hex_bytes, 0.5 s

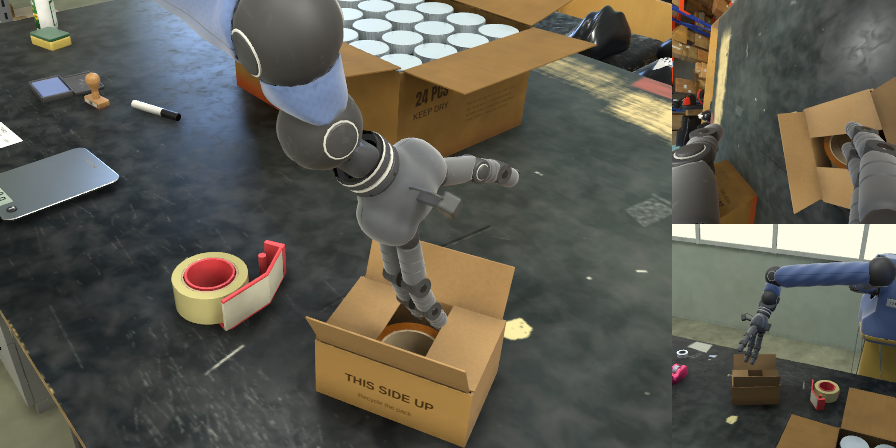R 147 482 667, 61 72 33, -51 68 -52, 152, tips 0 -92 177, 15 90 178, -15 91 178. Camera 705, 0 57 83, 100 0 0

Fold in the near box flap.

974AAF4D87BC7EB7FB0008008008008008008008007F2803
